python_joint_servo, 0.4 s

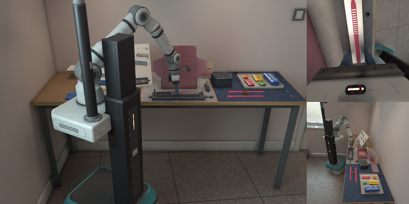R joints 116 47 99 -14 32 47, -213 -501 38, -13 1 -99, -47 88 7, 40. Torso joints 490. Base. Camera -932 1063 839, 44 -77 -45, -87 -49 -1
arm.servo_j([2.020, 0.819, 1.721, -0.238, 0.563, 0.823])
arm.gripper.move(0.040)
torso.move(0.490)
base.move(0.000, 0.000, 0.000)

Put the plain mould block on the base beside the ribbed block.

arm.servo_j([2.020, 0.822, 1.720, -0.238, 0.562, 0.823])
arm.gripper.move(0.050)
